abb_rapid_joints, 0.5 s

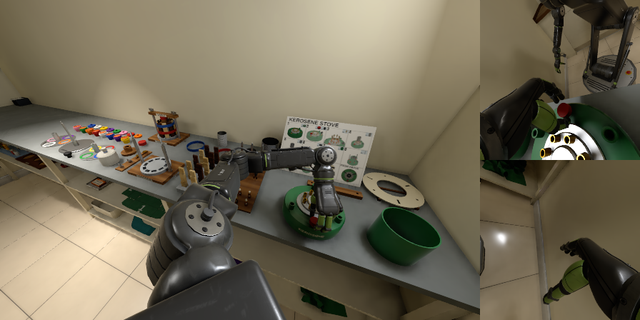R joints -24 13 -1 74 1 -19 0, 224 -325 511, -10 -20 -97, 99 7 -12, 96, tips 15 -12 123, 21 106 124, 4 106 125, -13 107 122, -28 104 102. L joints 59 56 -57 86 111 -94 -87, 430 283 948, 1 -2 -100, 40 91 -2, 39, tips 15 -19 124, 24 -73 125, 6 -74 125, -10 -42 57, -22 -41 51. Torso joints 450. Base. Head 66 35. Camera 56 82 1437, 33 75 -57, 92 -40 0
T_ROB_R: MoveAbsJ [-24.5,12.9,-0.6,74.3,0.5,-19.1,0.1], vmax, fine, tool0;
T_ROB_R: g_MoveTo 96.0;
T_ROB_R: Set_thumb [15.0,-12.1,123.1];
T_ROB_R: Set_index [21.1,105.7,124.2];
T_ROB_R: Set_middle [4.0,106.4,125.3];
T_ROB_R: Set_ring [-12.5,106.7,121.6];
T_ROB_R: Set_little [-28.2,104.4,102.2];
T_ROB_L: MoveAbsJ [59.2,56.3,-56.6,85.6,110.9,-93.9,-87.3], vmax, fine, tool0;
T_ROB_L: g_MoveTo 39.2;
T_ROB_L: Set_thumb [15.4,-19.3,124.5];
T_ROB_L: Set_index [23.5,-73.4,124.9];
T_ROB_L: Set_middle [5.9,-73.6,124.9];
T_ROB_L: Set_ring [-10.0,-41.7,57.1];
T_ROB_L: Set_little [-22.0,-40.8,51.4];
Set_torso [450.2];
Set_base [0.0,0.0,0.0];
Set_head [66.3,34.9];

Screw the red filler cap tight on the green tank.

T_ROB_R: Set_thumb [14.9,-12.0,123.1];
T_ROB_R: Set_index [21.1,105.6,124.3];
T_ROB_R: Set_ring [-12.6,106.7,121.6];
T_ROB_L: MoveAbsJ [55.7,61.2,-54.6,91.2,110.7,-84.2,-75.8], vmax, fine, tool0;
T_ROB_L: g_MoveTo 44.9;
T_ROB_L: Set_thumb [14.9,-15.9,124.0];
T_ROB_L: Set_index [23.5,-76.0,124.9];
T_ROB_L: Set_middle [5.9,-76.3,124.9];
T_ROB_L: Set_ring [-10.0,-40.4,64.0];
T_ROB_L: Set_little [-21.4,-38.8,58.2];
Set_base [0.1,0.0,0.0];
